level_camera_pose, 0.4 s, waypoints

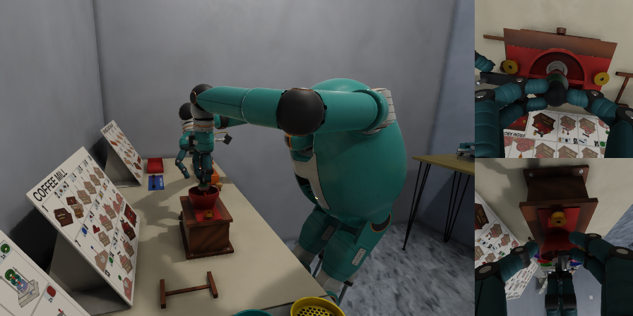R -131 266 862, 17 79 -59, 96 0 28, 38, tips 0 -28 145, 12 27 146, -12 27 146. L -94 255 770, -2 100 4, 35 5 -94, 18, tips 0 22 130, 12 -14 131, -12 -14 131. Base. Camera 442, 0 24 97, 100 -2 0
R467566466517579441596500528038t500500500i500500500m500500500 L476564442498600504535505406018t500500500i500500500m500500500 B500500500

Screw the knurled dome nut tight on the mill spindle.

R467566466517579441596500528037t500501500 L476564442498600505524505403002t500478487i500516490m500516490
